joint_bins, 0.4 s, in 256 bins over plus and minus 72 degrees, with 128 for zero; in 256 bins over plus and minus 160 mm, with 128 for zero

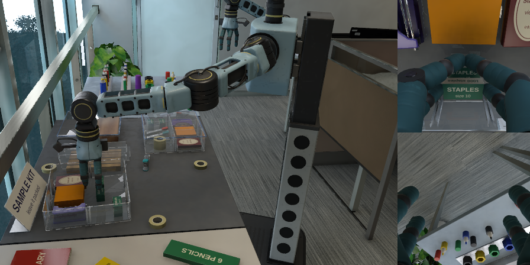R joints 118 107 -89 135 105 -115 -49, 271 -388 1061, 0 0 -100, 17 98 0, 90, tips 19 -53 131, 19 53 131, -19 53 131, -19 -53 131. L joints 63 68 -65 49 -97 84 -82, 464 609 866, 0 0 -100, 48 -88 0, 0, tips 19 8 130, 19 -5 131, -19 -30 131, -19 29 131. Torso joints 682. Base. Camera -32 1424 1451, 21 -88 -42, -97 -25 4

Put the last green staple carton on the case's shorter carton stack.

128 128 128 128 128 128 128 206 128 128 128 128 128 128 128 128 128 128 128 128 125 126 128 125 129 124 127 1 128 128 128 128 128 128 128 128 128 128 128 128 128 128 128 128
